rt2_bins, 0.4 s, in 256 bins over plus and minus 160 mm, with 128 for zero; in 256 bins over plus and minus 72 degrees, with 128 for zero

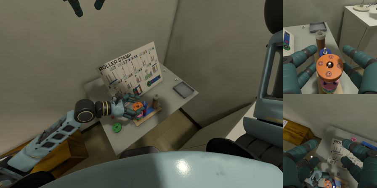R 447 75 532, 42 50 -76, 76 -65 0, 42, tips 19 -29 131, 19 29 131, -19 29 131, -19 -28 131. L 338 -30 180, 17 -90 -41, -98 -19 0, 43, tips 19 30 131, 19 -30 131, -19 -31 131, -19 31 131. Base. Head -9 55. Camera 124 -11 587, 56 -9 -82, -16 -99 0

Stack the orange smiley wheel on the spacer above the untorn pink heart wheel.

0 128 128 128 128 128 128 160 128 128 128 128 128 128 128 128 128 128 128 128 127 128 97 128 128 128 134 128 134 128 128 122 128 128 121 129 128 134 129 128 128 128 128 128
